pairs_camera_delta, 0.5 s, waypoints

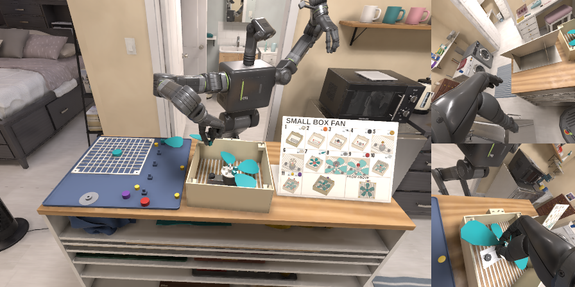R -23 -9 874, -3 84 55, 78 -33 54, 1, tips 15 35 124, 16 56 125, 7 45 63, -10 42 56, -22 42 51. L 495 -454 1088, -3 84 55, -40 -51 76, 96, tips 15 12 123, 21 -106 124, 4 -106 125, -13 -107 122, -28 -104 102. Base. Camera 640, 3 -84 -55

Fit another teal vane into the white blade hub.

R: position x=+59 y=+43 z=-8 rotation rx=+0.7 ry=-25.7 rz=-16.7 grip=-1 thumb thumb_x=+2 thumb_y=+16 thumb_z=-5 index index_x=+3 index_y=-16 index_z=-7 middle middle_x=+0 middle_y=+0 middle_z=+0 ring ring_x=+1 ring_y=-1 ring_z=+0 little little_x=+1 little_y=-1 little_z=+1 | L: position x=+0 y=+0 z=+0 rotation rx=-0.1 ry=-0.1 rz=+0.0 | base forward=+0 left=+0 turn_left=+0.0
